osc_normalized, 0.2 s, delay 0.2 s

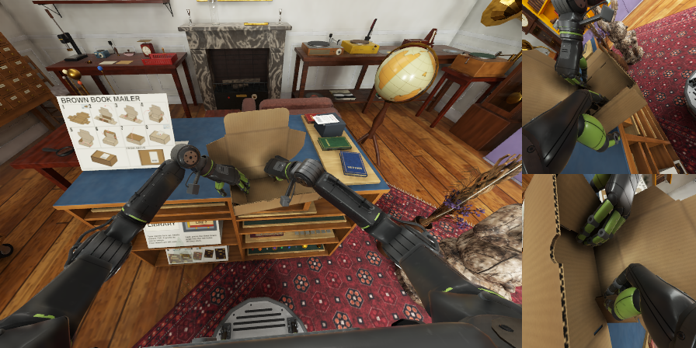R 563 -93 876, 46 -11 -88, 55 81 18, 0, tips 8 39 122, 17 51 125, 6 45 62, -10 43 56, -22 42 51. L 497 77 872, 7 1 -100, -11 99 0, 69, tips 15 -22 125, 21 -105 124, 4 -106 126, -13 -105 122, -28 -96 106. Base. Head -4 47. Camera 98 -7 1392, 68 -5 -73, -7 -100 0

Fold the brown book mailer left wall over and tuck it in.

[0.000, 0.000, 0.000, 0.000, 0.000, 0.000, 1.00, 0.000, 0.000, 0.000, 0.000, 0.000, 0.000, 0.000, 0.000, 0.000, 0.000, 0.000, 0.000, 0.000, 0.000, 0.000, 0.003, -0.007, -0.013, 0.000, 0.000, 0.000, -0.20, 0.000, -0.018, 0.000, 0.000, 0.000, 0.000, 0.000, 0.000, 0.000, 0.000, 0.000, 0.000, -0.002, -0.027, 0.003, 0.000, 0.000, 0.000, 0.000, 0.000]
